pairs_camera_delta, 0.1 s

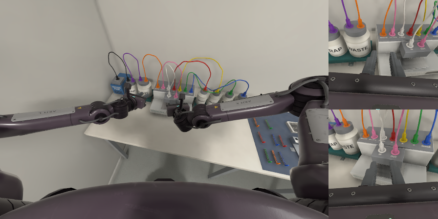R 56 -42 638, -12 -45 89, 99 -10 9, 26. L -118 -85 641, 34 -41 85, 93 30 -23, 26. Base. Head 0 52. Camera 672, 0 -61 -79

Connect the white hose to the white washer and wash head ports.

R: position x=-1 y=-1 z=+2 rotation rx=+0.0 ry=+0.0 rz=+0.1 | L: position x=+1 y=-1 z=+2 rotation rx=+0.0 ry=+0.0 rz=+0.1 | base forward=+0 left=+0 turn_left=+0.0
